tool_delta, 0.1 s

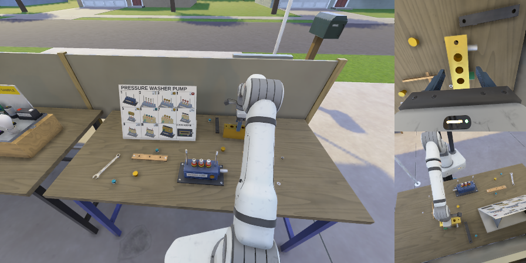R 245 608 728, 0 100 0, 15 0 99, 75. Base. Camera 703, 0 67 74, 100 0 0

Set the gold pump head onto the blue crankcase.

R500499506 B500500500
